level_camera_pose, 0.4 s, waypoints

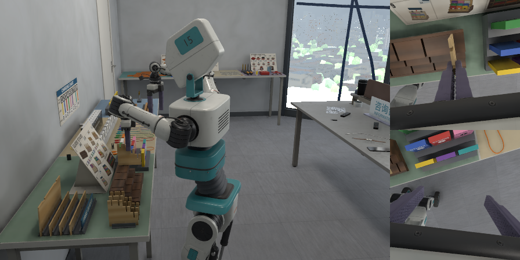R -231 541 2042, 0 100 0, 34 0 94, 128. L -359 679 1783, 0 100 0, -8 0 100, 4. Base. Camera 864, 0 31 95, 100 0 0
R442635760500600500534500594128 L410670696500600500492500600004 B500500500

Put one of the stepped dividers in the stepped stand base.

L410671696500600500492500600000
